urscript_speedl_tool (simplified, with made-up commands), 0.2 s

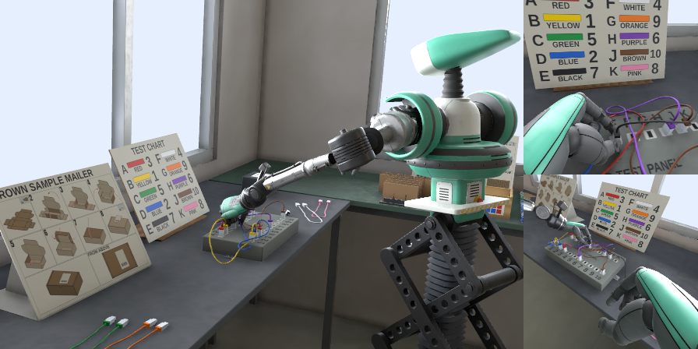R 315 434 2143, -5 87 -50, -100 -2 7, 10, tips 15 29 124, 15 64 125, 7 43 74, -10 41 66, -21 39 60. L -42 573 1963, 15 79 60, 97 0 -25, 0, tips 15 -37 124, 17 -58 126, 7 -45 62, -10 -43 56, -22 -42 51. Base. Camera 635, 1 21 98, 100 -6 0

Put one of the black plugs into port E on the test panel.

right: speedl(in_tool([0.000, 0.000, 0.000, 0.00, 0.00, 0.00]), a=5)
right: rq_move(230)
right: set_thumb([0.000, 0.000, 0.000])
right: set_index([0.000, 0.000, 0.000])
right: set_middle([0.000, 0.000, 0.000])
right: set_ring([0.000, 0.000, 0.000])
right: set_little([0.000, 0.000, 0.000])
left: speedl(in_tool([0.030, -0.002, -0.037, 0.00, 0.00, 0.00]), a=5)
left: rq_move(255)
left: set_thumb([-0.002, 0.016, 0.008])
left: set_index([-0.004, -0.018, 0.010])
left: set_middle([-0.002, 0.000, 0.005])
left: set_ring([0.000, 0.000, 0.000])
left: set_little([0.005, 0.004, 0.003])
set_base([0.000, 0.000, 0.00])
